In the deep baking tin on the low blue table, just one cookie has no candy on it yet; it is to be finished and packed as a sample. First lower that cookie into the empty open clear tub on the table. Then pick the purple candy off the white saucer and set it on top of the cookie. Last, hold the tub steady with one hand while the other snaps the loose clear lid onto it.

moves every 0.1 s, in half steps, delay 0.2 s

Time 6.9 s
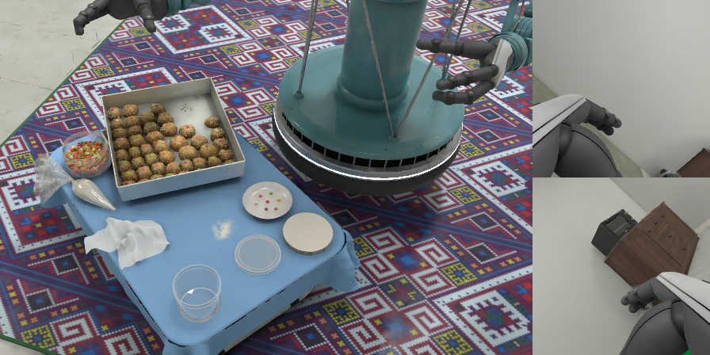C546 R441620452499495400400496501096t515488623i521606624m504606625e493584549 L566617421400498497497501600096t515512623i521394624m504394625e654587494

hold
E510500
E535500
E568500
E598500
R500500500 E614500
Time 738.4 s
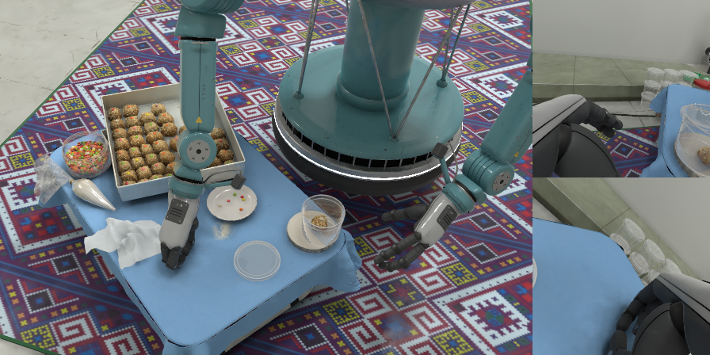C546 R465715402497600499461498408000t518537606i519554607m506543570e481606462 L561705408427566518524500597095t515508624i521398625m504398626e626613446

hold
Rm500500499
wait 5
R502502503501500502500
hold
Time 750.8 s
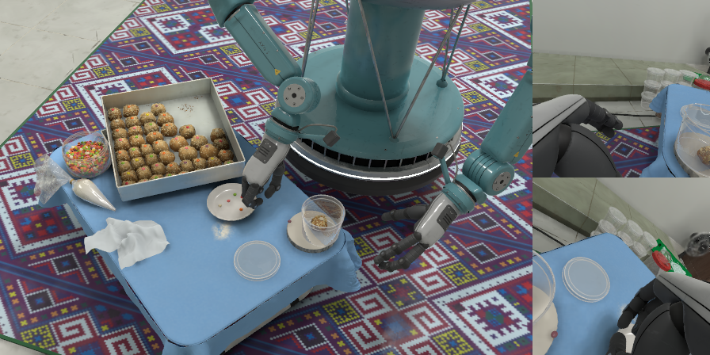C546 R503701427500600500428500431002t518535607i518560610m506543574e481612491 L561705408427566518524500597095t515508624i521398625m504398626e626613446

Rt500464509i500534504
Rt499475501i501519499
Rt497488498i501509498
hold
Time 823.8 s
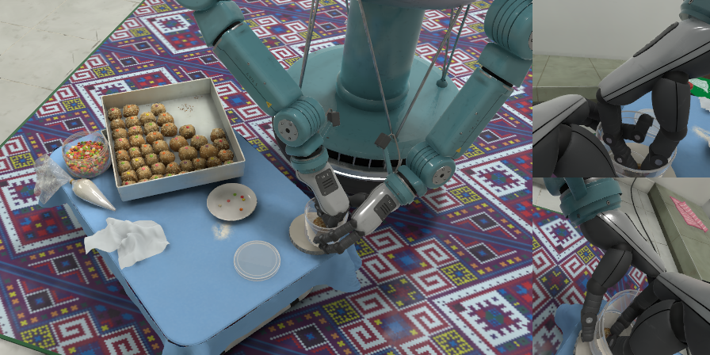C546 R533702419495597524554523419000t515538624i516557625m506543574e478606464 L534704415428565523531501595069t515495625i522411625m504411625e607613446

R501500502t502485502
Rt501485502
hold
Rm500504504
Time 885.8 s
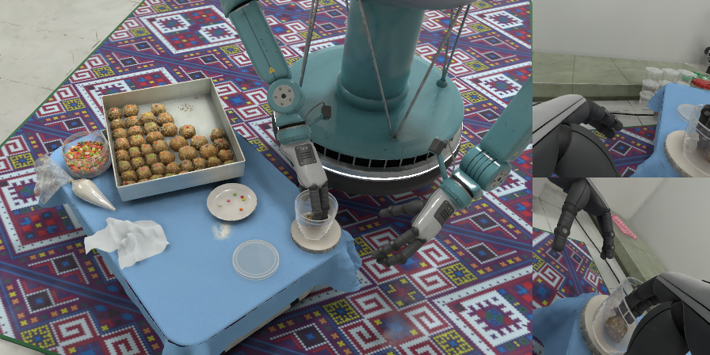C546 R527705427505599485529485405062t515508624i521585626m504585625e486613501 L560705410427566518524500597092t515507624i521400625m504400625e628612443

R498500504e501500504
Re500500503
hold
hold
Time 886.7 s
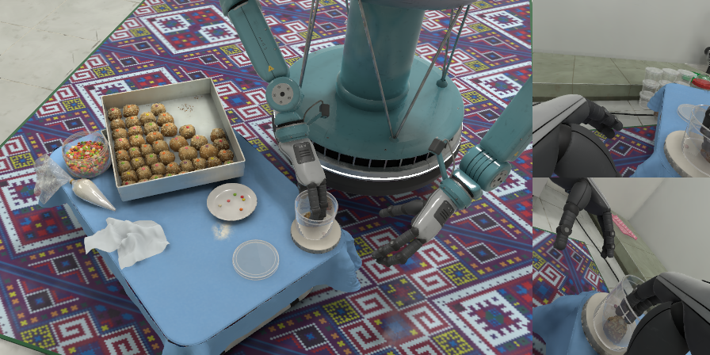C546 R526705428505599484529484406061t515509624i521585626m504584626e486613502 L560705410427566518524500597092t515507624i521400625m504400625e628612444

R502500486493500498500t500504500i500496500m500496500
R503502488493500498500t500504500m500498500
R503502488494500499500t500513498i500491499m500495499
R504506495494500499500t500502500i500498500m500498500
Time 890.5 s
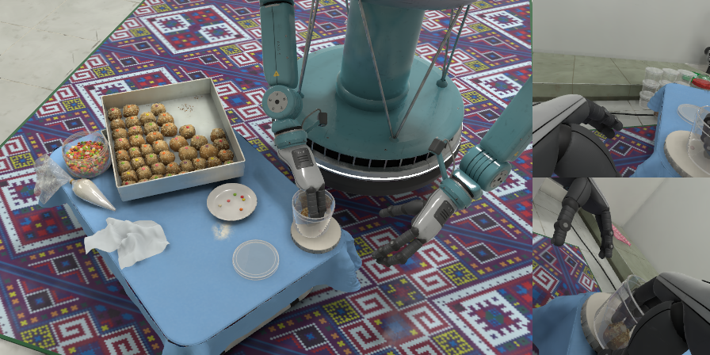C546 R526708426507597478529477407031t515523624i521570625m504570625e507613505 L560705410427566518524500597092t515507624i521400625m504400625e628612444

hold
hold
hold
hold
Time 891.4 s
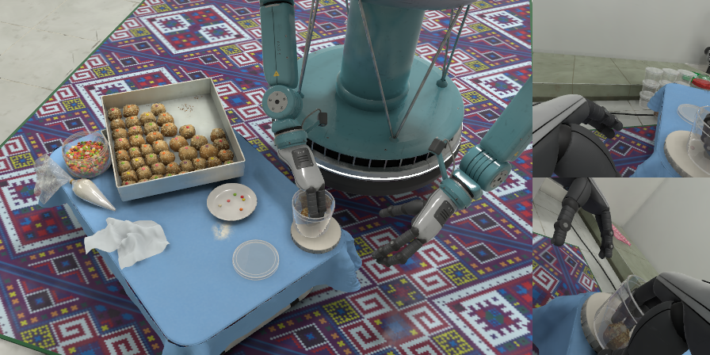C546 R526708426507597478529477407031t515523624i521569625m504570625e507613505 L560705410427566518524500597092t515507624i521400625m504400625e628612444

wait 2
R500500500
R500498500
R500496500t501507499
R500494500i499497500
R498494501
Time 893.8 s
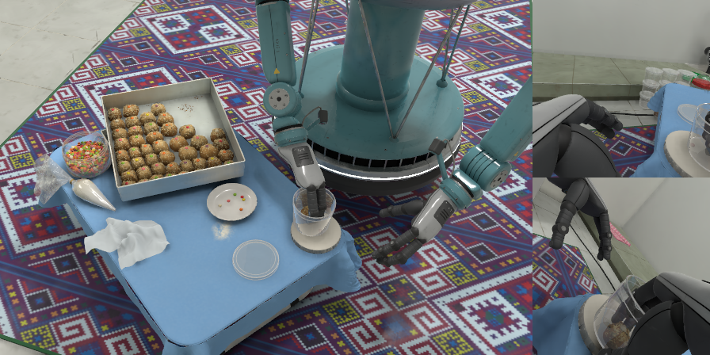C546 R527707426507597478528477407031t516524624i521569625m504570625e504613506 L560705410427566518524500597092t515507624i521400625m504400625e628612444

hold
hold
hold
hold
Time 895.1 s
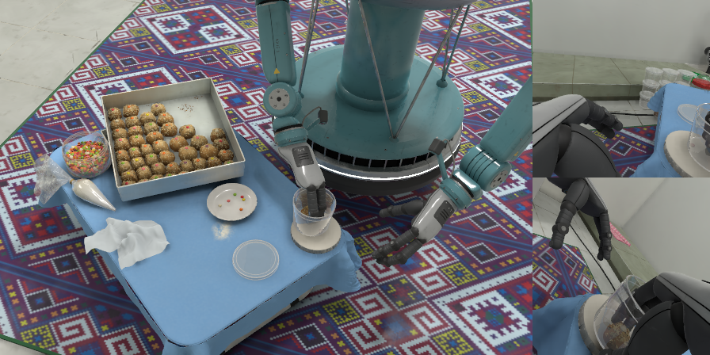C546 R527707426507597478528477407031t515524624i521569625m504570625e504613506 L560705410427566518524500597092t515507624i521400625m504400625e628612444

hold
hold
Rt501506499
hold
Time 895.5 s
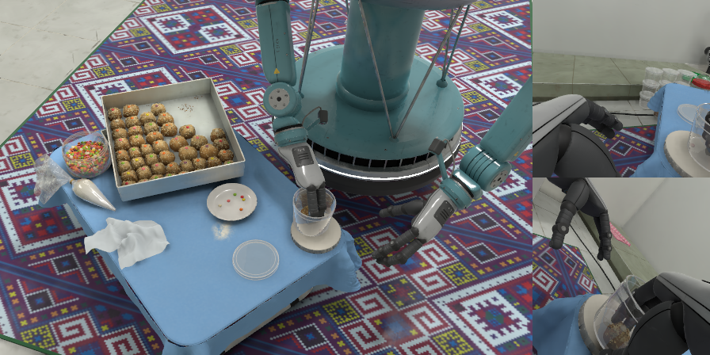C546 R527707426507597478528477407031t515524624i521569625m504570625e504613506 L560705410427566518524500597092t515507624i521400625m504400625e628612444

hold
hold
hold
hold
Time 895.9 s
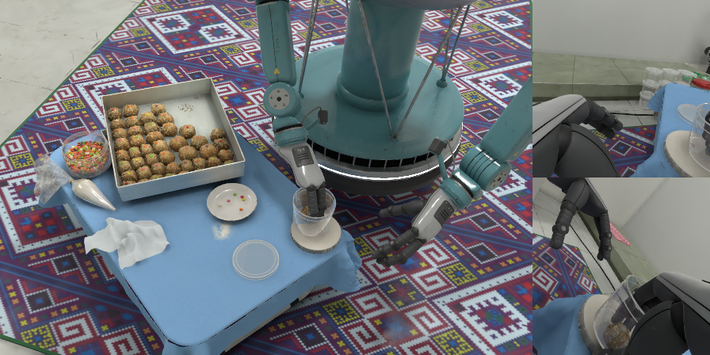C546 R527707426507597478528477407031t515524625i521569625m504570625e504613506 L560705410427566518524500597092t515507624i521400625m504400625e628612444

hold
hold
hold
hold
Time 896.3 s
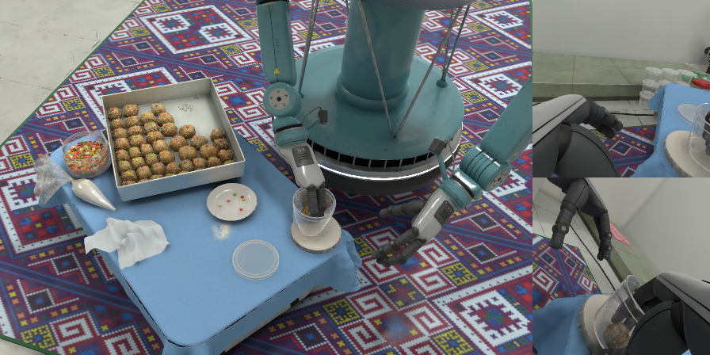C546 R527707426507597478528477407031t515524625i521569625m504570625e504613506 L560705410427566518524500597092t515507624i521400625m504400625e628612444

hold
hold
hold
hold
Rt500507499
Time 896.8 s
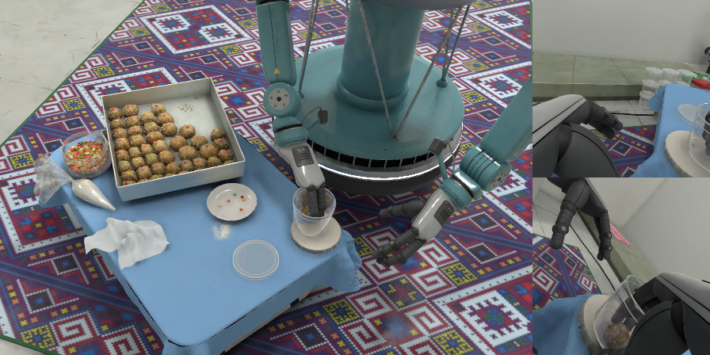C546 R527707426507597478528477407031t515524625i521569625m504570625e504613506 L560705410427566518524500597092t515507624i521400625m504400625e628612444

hold
hold
hold
hold
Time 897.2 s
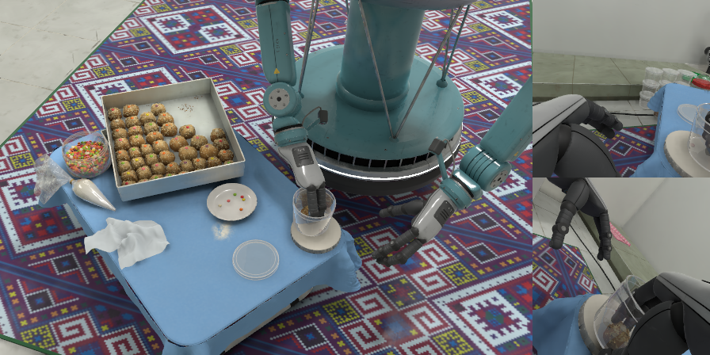C546 R527707426507597478528477407031t515524625i521569625m504570625e504613506 L560705410427566518524500597092t515507624i521400625m504400625e628612444

hold
hold
hold
hold
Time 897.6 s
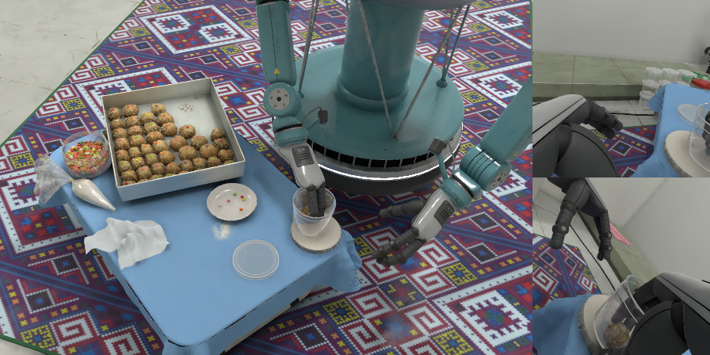C546 R527707426507597478528477407031t515524625i521569625m504570625e504613506 L560705410427566518524500597092t515507624i521400625m504400625e628612444

hold
hold
hold
hold
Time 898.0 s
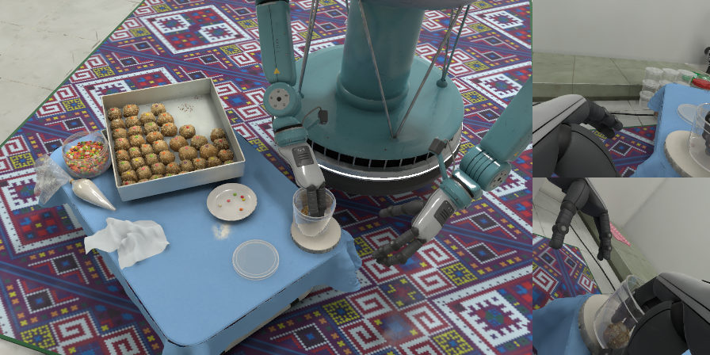C546 R527707426507597478528477407031t515524625i521569625m504570625e504613506 L560705410427566518524500597092t515507624i521400625m504400625e628612444

hold
hold
hold
hold
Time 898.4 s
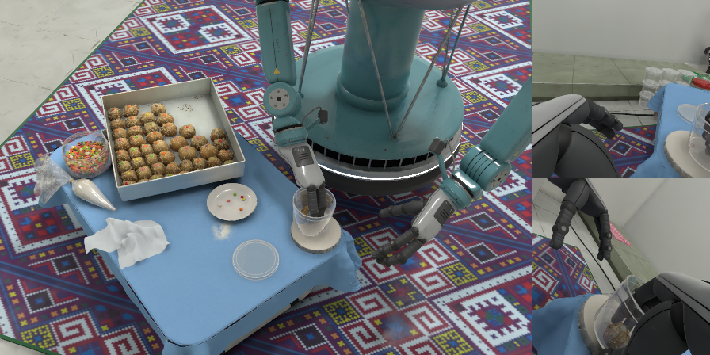C546 R527707426507597478528477407031t515524625i521569625m504570625e504613506 L560705410427566518524500597092t515507624i521400625m504400625e628612444

R500494500499502498500
R499490498500502497500
R497490500500504497500
R496490498502508499500
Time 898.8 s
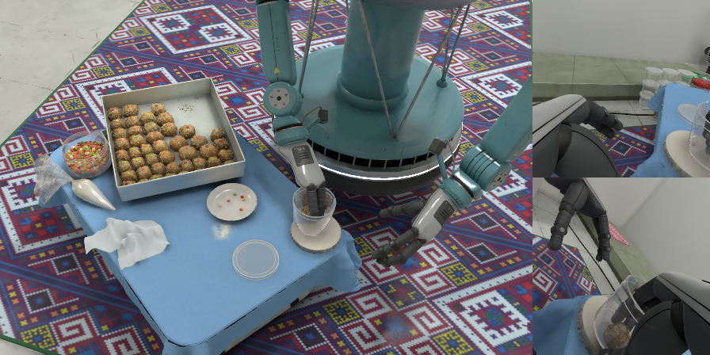C546 R526706426507597478527477407031t515524625i521569625m504570625e502613507 L560705410427566518524500597092t515507624i521400625m504400625e628612444

R499490498502512499500
R495492496501514502500
R495492496503516500500
R494492495503518500500
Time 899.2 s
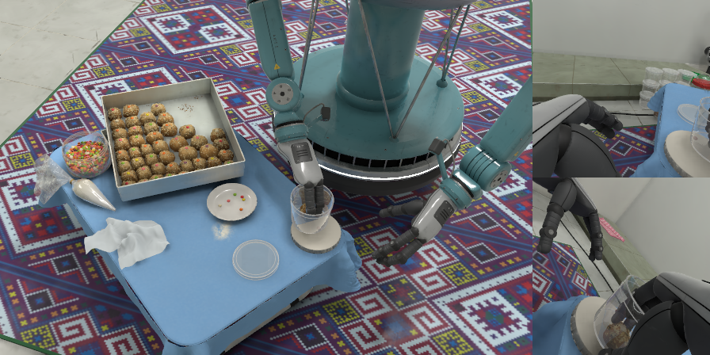C546 R526704426506597478520478405031t515524625i521569625m504570625e499613508 L560705410427566518524500597092t515507624i521400625m504400625e628612444

R491494494504520502500
R492494493506524501500
R491494491507528500500
R491492491507530500500
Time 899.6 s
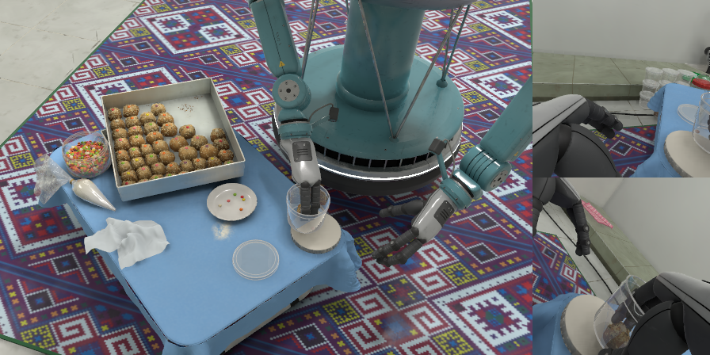C546 R524702424502598481505481402031t515524625i521569625m504570625e499613508 L560705410427566518524500597092t515507624i521400625m504400625e628612444

R490492490507530500500
R489494491507532500500e522500493
R490494490509532499500e516502488
R489492488509530499500e508502484
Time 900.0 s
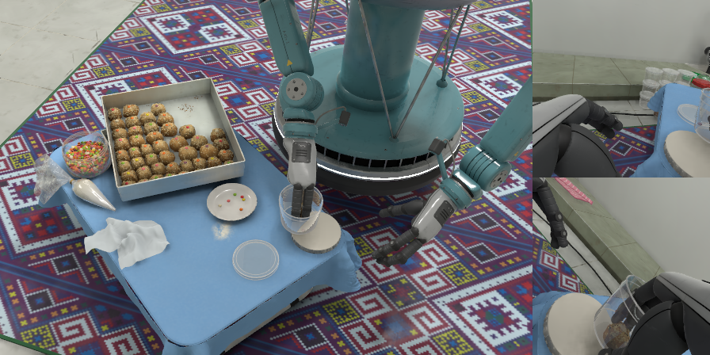C546 R522701423499599486483486402031t515524625i521569625m504570625e504613507 L560705410427566518524500597092t515507624i521400625m504400625e628612444

R491492487509530499500e505504479
R488494487509532499500e502504476
R488494487509532496500e501504474
R489494488509532496500e501504474
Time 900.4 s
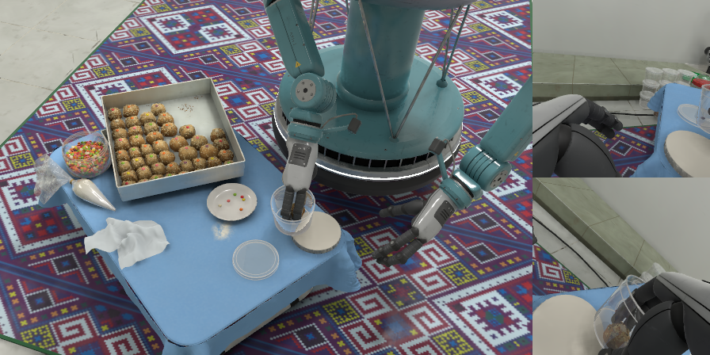C546 R519700421498600493461493408031t515524625i521569625m504570625e505613503 L560705410427566518524500597092t515507624i521400625m504400625e628612444

R489494488509532496500e500504473
R488494487508532494500e498504470
R487494485510530493500e496502468
R487494485510530493500t499507498e497502465
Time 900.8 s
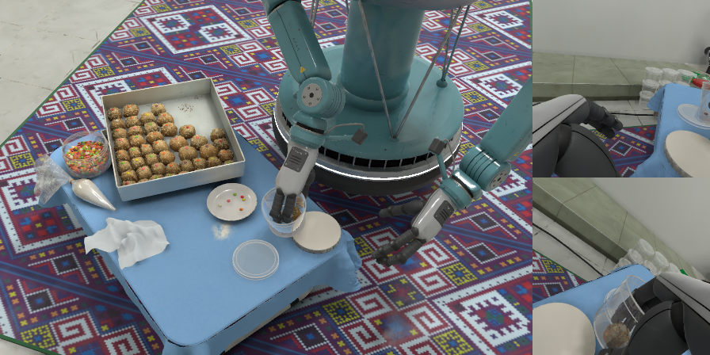C546 R517698418502600499440500420031t515524625i521569625m504570625e505614497 L560705410427566518524500597092t515507624i521400625m504400625e629612444

R487496485510532493500e495502466
R487496485507532492500e492500466
R487496485507532492500t500506499e491500467
R484494485507530490500e490498465
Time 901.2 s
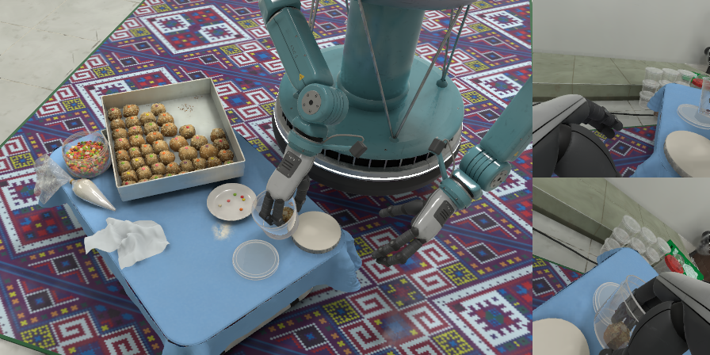C546 R514697415508600505424509436031t515524624i521569625m504570625e504615490 L560705410427566518524500597092t515507624i521400625m504400625e629612444

R484496485507530490500e488498467
R481494484506532491500t501507499e488498467
R484496485506532491500e493498470
R483496483506532488500e493496470
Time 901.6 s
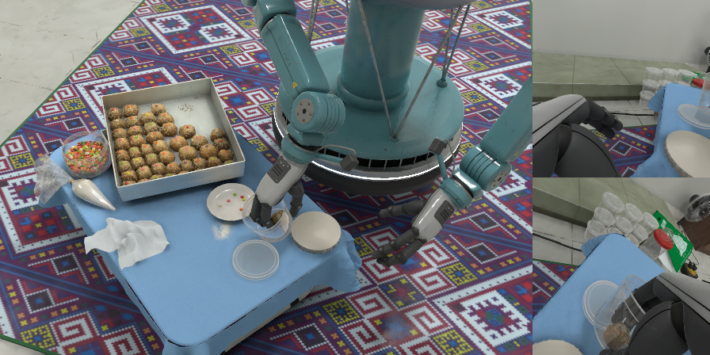C546 R511696412516598507412517456031t515524624i521569625m504570625e502614483 L560705410427566518524500597092t515507624i521400625m504400625e628612444

R483496483505532486500e489496471
R481496484503530488500e489496475
R479496485502530489500e495496479
R481496484502532489500e491494477
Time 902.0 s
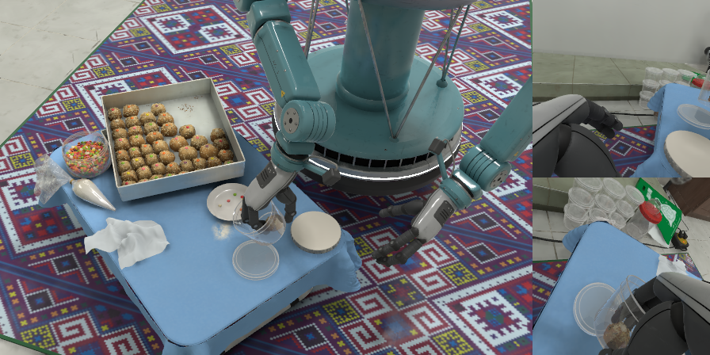C546 R508695409526596505406527478031t515524624i521569625m504570625e500614477 L560705410427566518524500597092t515507624i521400625m504400625e629612444

R481496484503532488500e485494476
R479496485502532486500e486496481
R479496485499532486500
R479496485499530488500
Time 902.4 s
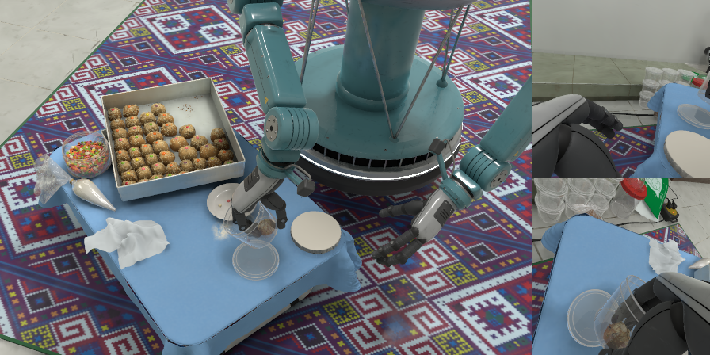C546 R504695405536593499407536500031t515524624i521569625m504570625e498613472 L560705410427566518524500597092t515507624i521400625m504400625e628612444

R479498485499530488500
R478498487498532487500
R478498487495532486500
R478498487495532486500
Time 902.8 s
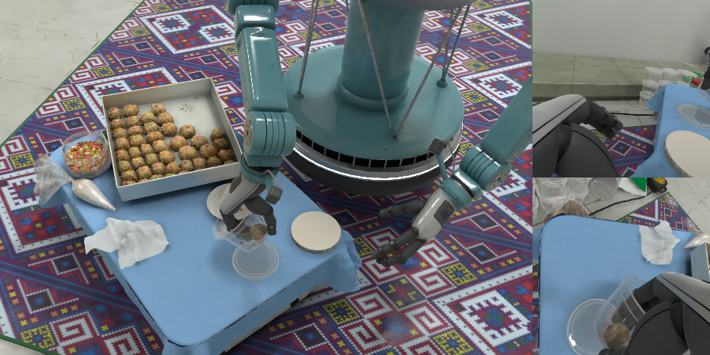C546 R500694402543589489413545521031t515524624i521569625m504570625e497612470 L560705410427566518524500597092t515507624i521400625m504400625e629612444

R478498487496532488500
R476498488496530488500
R476500488493530488500e482498499
R475500489492532489500e471498501
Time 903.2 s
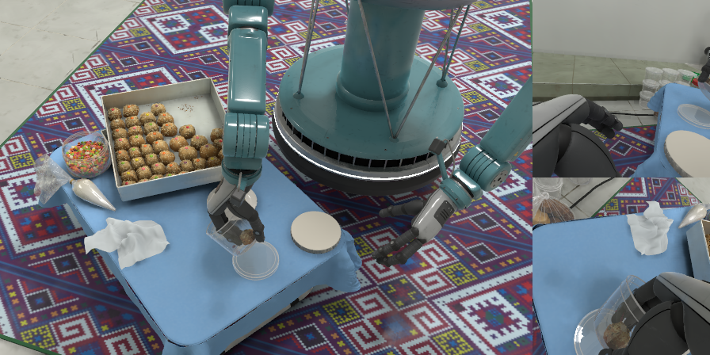C546 R495693399548584475425554538031t515524624i521569625m504570625e496611469 L560705410427566518524500597092t515507624i521400625m504400625e629612444

R475498489492532489500e471498504
R476498491492532489500e475500506
R476500491490532490500e476500508
R476500491490532490500e477500509
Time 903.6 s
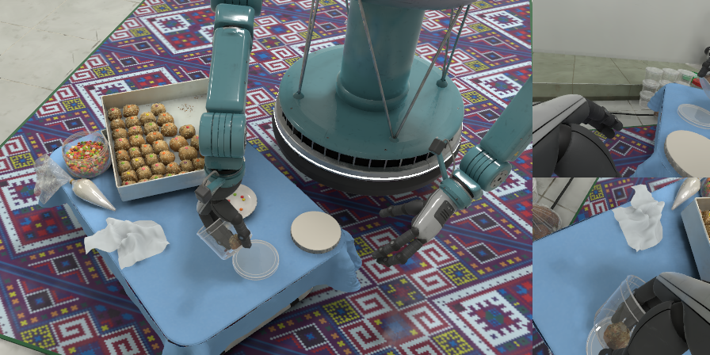C546 R490693395547578459440562551031t515524624i521569625m504570625e490611469 L560705410427566518524500597092t515507624i521400625m504400625e628612444

R476500491489530488500e485500511
R476500491487530489500e494502512
R477500492489532491500
R476500495487532492500
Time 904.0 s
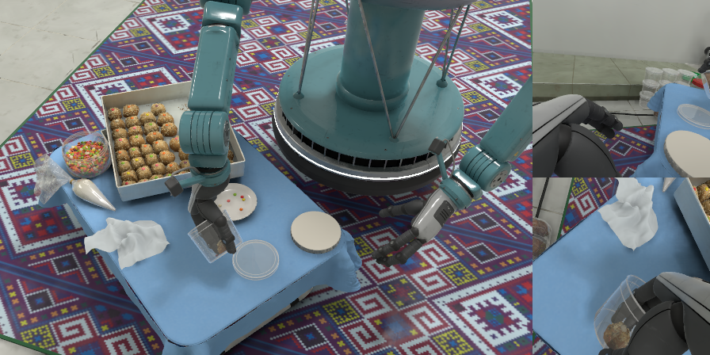C546 R485693393541571443458571557031t515524624i521569625m504570625e487611471 L560705410427566518524500597092t515507624i521400625m504400625e628612444

R478502494487532492500
R477502492486532495500
R476502495486532495500
R475502496486530495500
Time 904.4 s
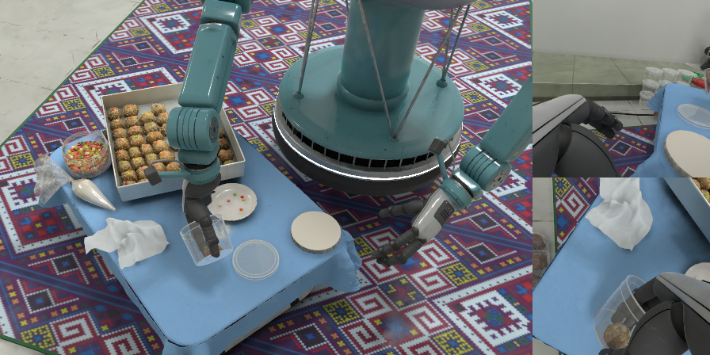C546 R479693391530563428476578558031t515524624i521569625m504570625e488612474 L560705410427566518524500597092t515507624i521400625m504400625e628612444

R476502495485530496500t501506499
R479504495485532496500
R480502497483532497500
R479502495484532499500
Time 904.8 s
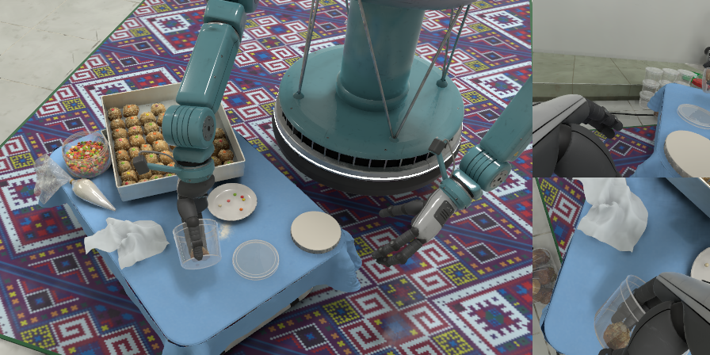C546 R474693389514554417491584553031t515524624i521569625m504570625e491613476 L560705410427566518524500597092t515507624i521400625m504400625e628612444

R478504497486532501500
R480504497486530501500
R482504499486528501500e514502502
R486504498487526502500e507502502
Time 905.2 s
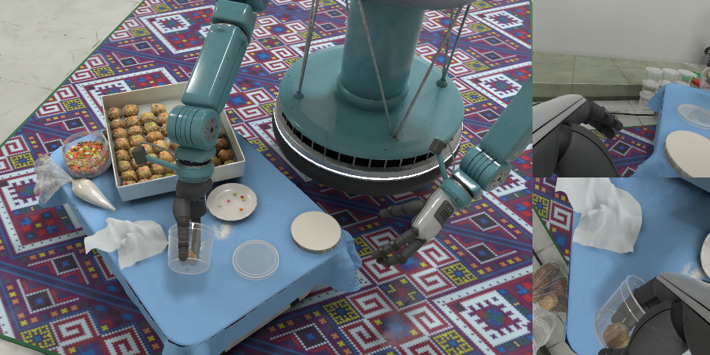C546 R468693388494544410502590544031t516524624i521569625m504570625e495613477 L560705410427566518524500597092t515507624i521400625m504400625e628612444

R486504498488524501500e503500500
R488504497490520503500e505500496
R488506497491516501500e512498489
R490506497494514502500
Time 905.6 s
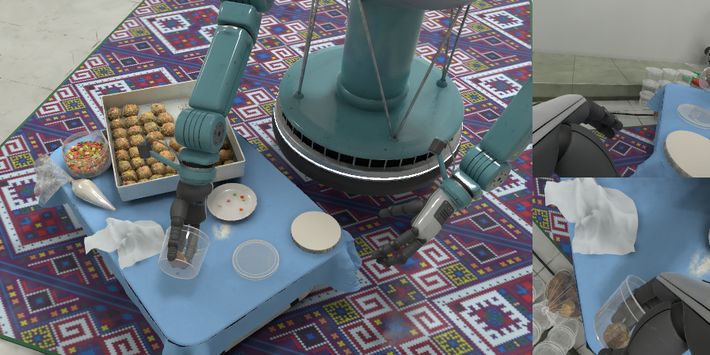C546 R465694388478535409508594534031t516524624i521569625m504570625e496614477 L560705410427566518524500597092t515507624i521400625m504400625e628612444

R494506499494512502500
R496508501496510501500
R497510500498506501500
R499510498498504501500
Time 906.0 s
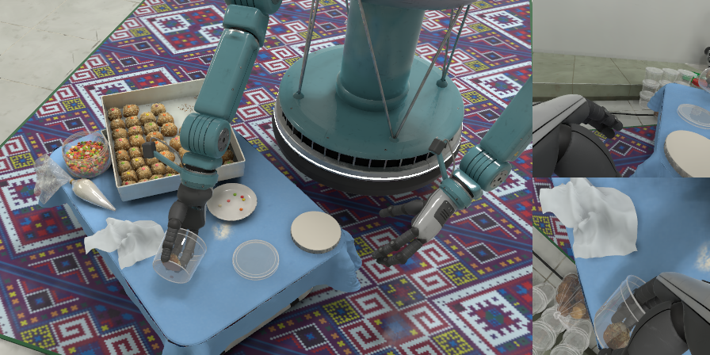C546 R463695387469531410510595529031t516524624i521569625m504570625e499613475 L560705410427566518524500597092t515507624i521400625m504400625e628612444

R500508500
Rt500506499
hold
hold
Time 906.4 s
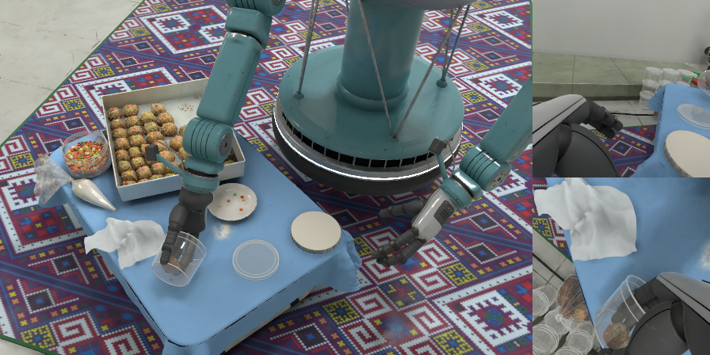C546 R463696387468530410510595528031t516524624i521569625m504570625e499613473 L560705410427566518524500597092t515507624i521400625m504400625e628612444

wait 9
Rt499506499
hold
hold
hold
Rt501506499
